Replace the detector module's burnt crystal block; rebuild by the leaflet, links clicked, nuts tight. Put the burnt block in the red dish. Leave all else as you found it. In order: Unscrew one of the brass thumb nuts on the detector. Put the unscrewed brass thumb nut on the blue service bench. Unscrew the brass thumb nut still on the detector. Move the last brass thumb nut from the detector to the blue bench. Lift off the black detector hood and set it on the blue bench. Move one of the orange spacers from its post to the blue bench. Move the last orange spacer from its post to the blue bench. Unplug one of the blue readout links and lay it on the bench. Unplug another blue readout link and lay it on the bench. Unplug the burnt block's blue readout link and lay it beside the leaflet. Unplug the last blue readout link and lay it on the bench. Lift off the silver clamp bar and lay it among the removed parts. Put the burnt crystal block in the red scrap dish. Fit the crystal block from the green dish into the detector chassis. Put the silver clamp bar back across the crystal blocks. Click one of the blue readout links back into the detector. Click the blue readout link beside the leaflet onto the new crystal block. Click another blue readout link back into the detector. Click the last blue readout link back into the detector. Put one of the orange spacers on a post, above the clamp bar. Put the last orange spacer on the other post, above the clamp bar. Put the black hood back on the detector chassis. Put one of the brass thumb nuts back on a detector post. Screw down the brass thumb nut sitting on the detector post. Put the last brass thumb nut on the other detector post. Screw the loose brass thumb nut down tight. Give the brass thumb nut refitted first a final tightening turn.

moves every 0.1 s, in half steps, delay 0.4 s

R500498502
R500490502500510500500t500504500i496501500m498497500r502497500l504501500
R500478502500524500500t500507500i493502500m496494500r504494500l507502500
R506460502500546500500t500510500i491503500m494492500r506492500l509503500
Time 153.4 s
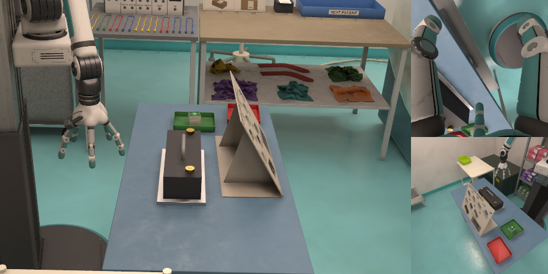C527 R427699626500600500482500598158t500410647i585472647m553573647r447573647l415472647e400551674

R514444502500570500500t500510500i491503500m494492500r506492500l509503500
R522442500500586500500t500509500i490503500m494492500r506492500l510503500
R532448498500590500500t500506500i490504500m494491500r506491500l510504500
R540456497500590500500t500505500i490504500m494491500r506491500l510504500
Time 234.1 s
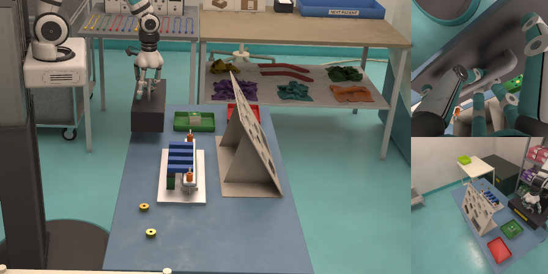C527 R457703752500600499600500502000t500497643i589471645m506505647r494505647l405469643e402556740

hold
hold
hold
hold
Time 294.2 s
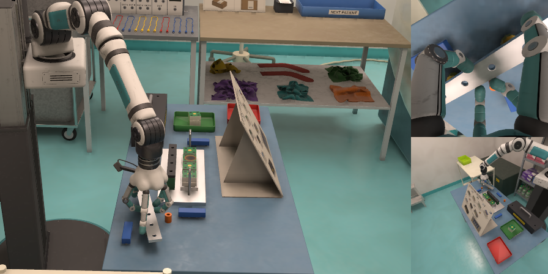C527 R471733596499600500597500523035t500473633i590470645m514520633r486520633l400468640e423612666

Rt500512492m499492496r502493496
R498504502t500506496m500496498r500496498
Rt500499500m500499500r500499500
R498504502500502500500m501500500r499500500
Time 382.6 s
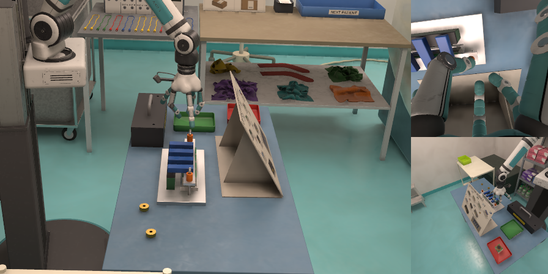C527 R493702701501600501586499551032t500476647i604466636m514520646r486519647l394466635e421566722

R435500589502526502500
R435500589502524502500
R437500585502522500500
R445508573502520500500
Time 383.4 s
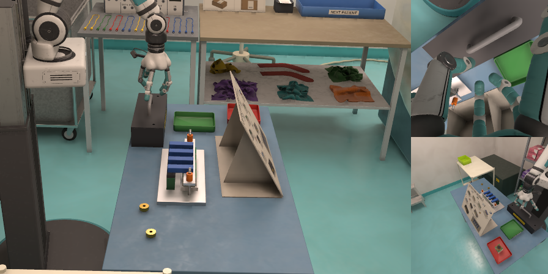C527 R463699744501600499600499509033t500476647i613464629m514520646r486520647l388464629e401556738

hold
hold
hold
R500498498
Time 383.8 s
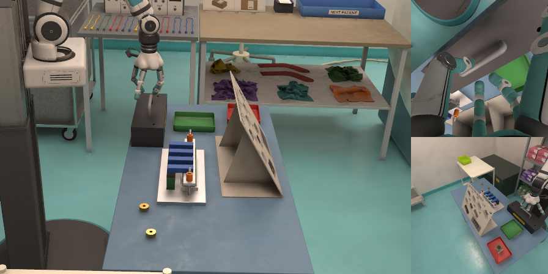C527 R458704752500600499600500502033t500476647i613464629m514520646r486520647l387463629e402556740

hold
R500498496
hold
hold
hold
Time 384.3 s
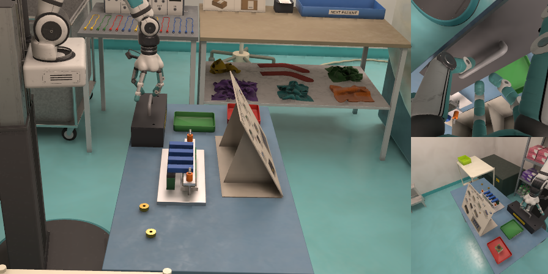C527 R457704752500600500600500502033t500476647i613464629m514520646r486520647l387463629e403556740

R500516498t500498500m501501500r499502500
R500532498
R500542498t500499500r499501500
R500546498
R498538498
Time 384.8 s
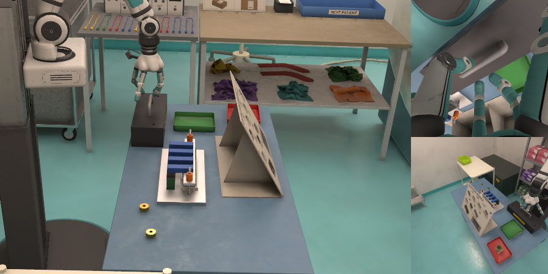C527 R458704752500600500600500502033t500476647i613464629m514520646r486520647l387463629e403556740

R498524498
R498512498
hold
hold
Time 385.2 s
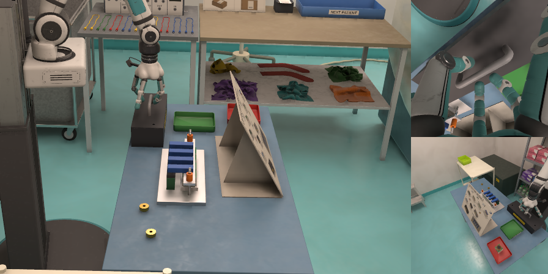C527 R458713752500600500600500502036t500474647i613464629m515521646r485521647l387463629e412560742

hold
hold
Rt500502500m499499500r501498500
Rt500505500m497496500r503496500
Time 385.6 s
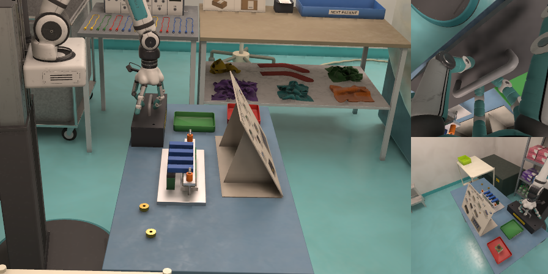C527 R458717752500600500600500502036t500474647i613464629m515521646r485521647l387463629e416562743

Rt500505500
Rt500505500m497496500r504496500
Rt500505500m497496500r504496500
Rt500505500m497496500r503495500
Rt500505500m497496500r503495500
Rt500505500m497496500r503495500
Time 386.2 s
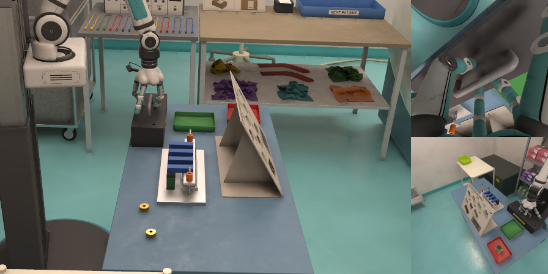C527 R458717752500600500600500502029t500478647i613464629m513518647r487518647l387463629e416562743

Rt500505500m497496500r504495500
Rt500505500m497496500r504495499
Rt500505500m497495500r504495499
R498498498500502500500t500505500m497495500r505494502
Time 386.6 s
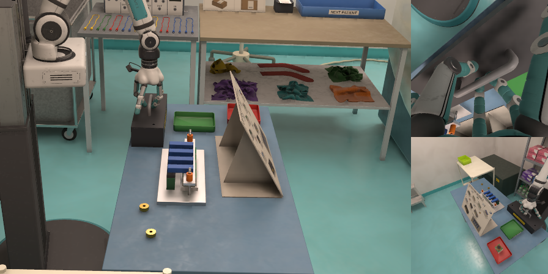C527 R458717752500600500600500502019t500483647i613464629m510515647r490514647l387463629e416562743

Rt500505500m496495500r505494502
R500496498t500504500m494494501
R498478498500498500500t500507495i499500501m494493494r508490492l502500502
R498454496t500518486i497501503m487485485r515482484l504501503
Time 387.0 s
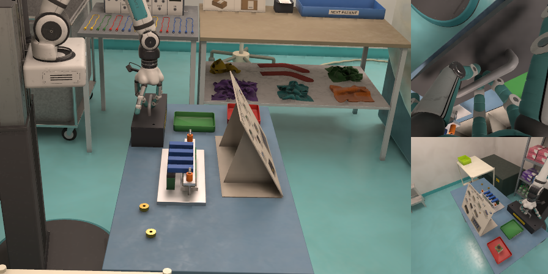C527 R458717752500600500600500502006t500490647i613464629m508510647r494508647l387463629e416562743

R502428490t500529474i494502505m482478474r521474474l506502505
R506406482t500529474i492502506m481478475r521474473l506502505
R509402468t500528476i494502505m481478477r522473475l506502505
R515410454i494502505l506502505
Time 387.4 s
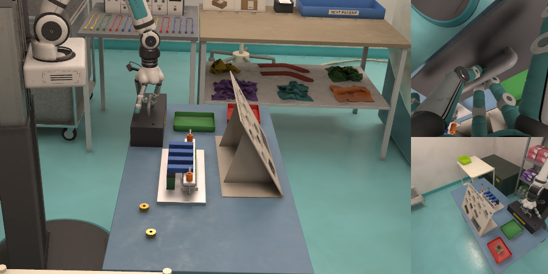C527 R458715752500600500600500502000t500493648i613464630m506505650r494506651l388463629e414561743

R523424440i494502504l506502504
R529436428i494502504l506502504
R533448417l506502504
R535460411i495502503l507502504
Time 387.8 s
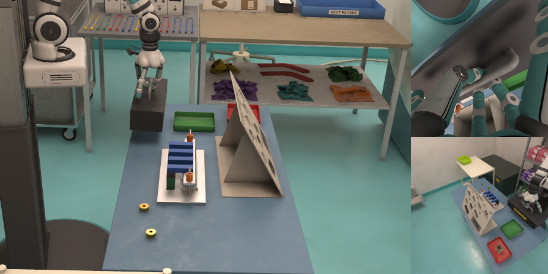C527 R459699749501600500600499502000t500497644i606466635m506504646r495504649l393465634e396555738

R534472407i494502503l507502504
R534480405l507502504
R536488405i496501502l505502503
R536494405i495501502
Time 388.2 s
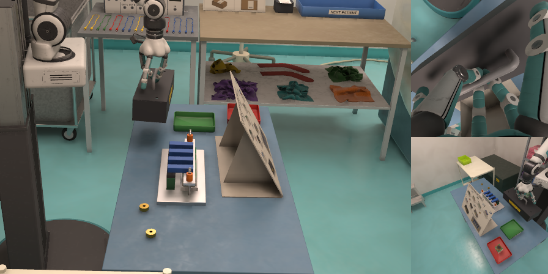C527 R465683733500600500600500502000t500497644i599468640m506504646r495504649l401468640e388553735

R534496403i496501502
R534498403
R534498405500498500500
R536498405
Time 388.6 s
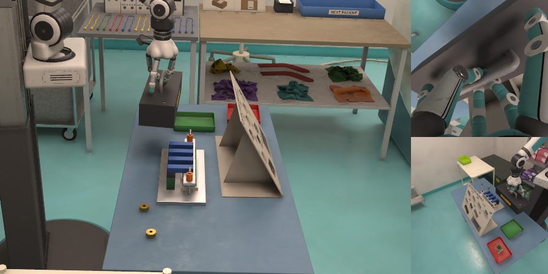C527 R473678712500600501600500502000t500497644i593470643m506504646r495504649l409470644e394554731

R534498405
R534498407
R533498411
R529498420
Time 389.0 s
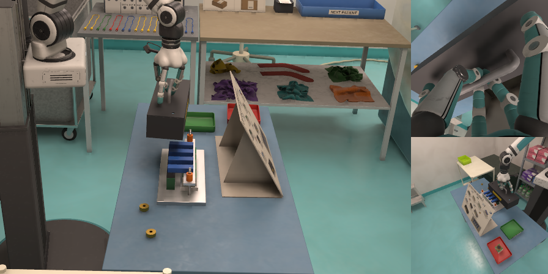C527 R481678691500600501600500503000t500497644i589471645m506504646r495504649l410471645e404558723

R517506444
R510512472
R502506492
R498498498
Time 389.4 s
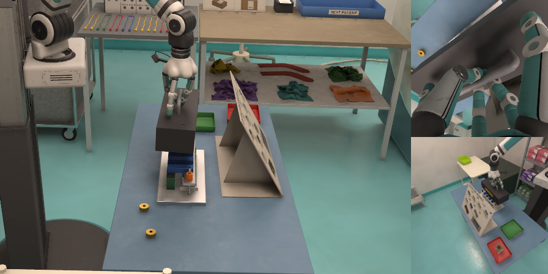C527 R489679671500600501600500503000t500497644i589471645m506504646r495504649l410471645e414563713

hold
R498496502
hold
hold
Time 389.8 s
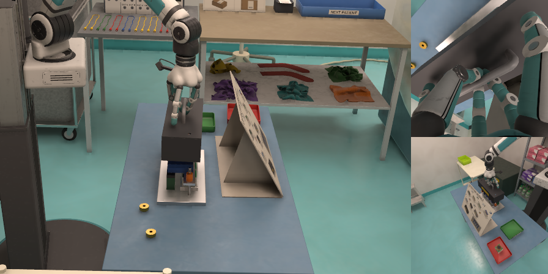C527 R492681662500600501600500503000t500497644i589471645m506504646r495504649l410471645e418567709

hold
R496494504
hold
hold
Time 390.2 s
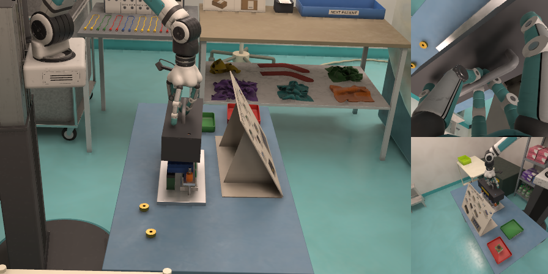C527 R492681662500600501600500503000t500497644i589471645m506504646r495504649l410471645e418567709

hold
R498518498500496498500
R500540498502494498500
R500556498502494500500
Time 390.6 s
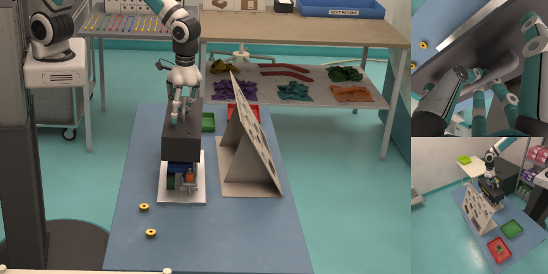C527 R492681663500600501600500503000t500497644i589471645m506504646r495504649l410471645e417567709

R498562498
R496566500
R496562502
R498550502
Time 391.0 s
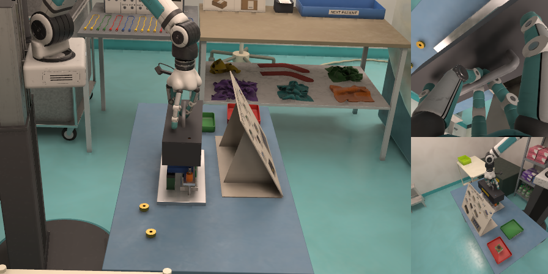C527 R492684662501600501600499505000t500497644i589471645m506504646r495504649l410471645e419568707

R498534502
R498516502
hold
hold
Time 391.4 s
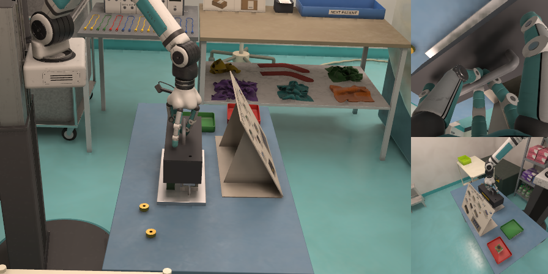C527 R492699662500600502600500507000t500497644i589471645m506504646r495504649l410471645e425574704

hold
R498502500
R498510500502500500500
R496514500
